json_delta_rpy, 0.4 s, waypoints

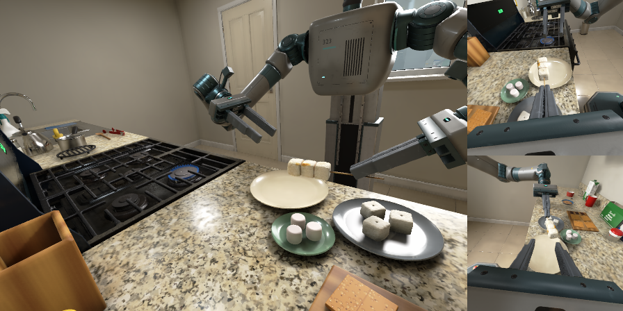R 616 -33 145, 4 87 -50, 100 -6 -2, 53. L 629 205 96, 16 -81 -57, -98 -19 0, 2. Camera 1071 296 308, -66 -66 -36, -67 73 -11

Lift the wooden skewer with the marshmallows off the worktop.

{"right": {"position": {"x": 15.3, "y": 82.7, "z": -37.4}, "rotation": {"roll": -4.7, "pitch": -1.0, "yaw": 8.0}, "grip": 0.36}, "left": {"position": {"x": -14.5, "y": 31.3, "z": 0.2}, "rotation": {"roll": -0.2, "pitch": 0.5, "yaw": -5.3}, "grip": 0.00}}
